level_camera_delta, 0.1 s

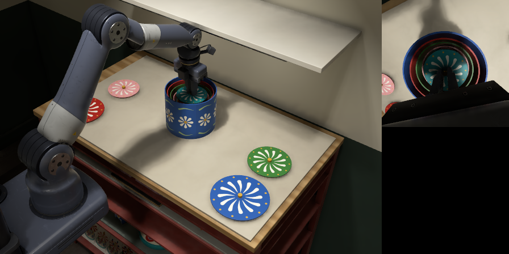R 4 884 1268, 6 100 7, 74 1 -67, 13. Base. Camera 1038, 0 64 77, 100 0 0

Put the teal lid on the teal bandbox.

R501507500500500500495 B500500500
